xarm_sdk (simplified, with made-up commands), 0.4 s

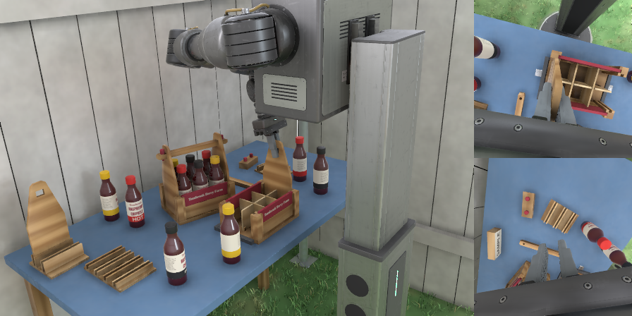R 501 -340 282, 0 0 -100, -84 -55 0, 18. L 270 -94 207, -25 0 -97, 1 100 0, 8. Base. Camera -541 1003 741, 62 -69 -37, -76 -65 -5
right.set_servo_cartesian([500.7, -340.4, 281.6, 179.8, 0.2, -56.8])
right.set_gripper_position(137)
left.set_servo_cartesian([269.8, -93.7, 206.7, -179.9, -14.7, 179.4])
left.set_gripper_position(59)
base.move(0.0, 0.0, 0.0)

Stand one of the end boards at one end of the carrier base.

right.set_servo_cartesian([500.9, -340.3, 281.7, 179.8, 0.2, -56.8])
left.set_servo_cartesian([270.1, -93.8, 205.7, -179.7, -14.7, 179.4])
left.set_gripper_position(204)
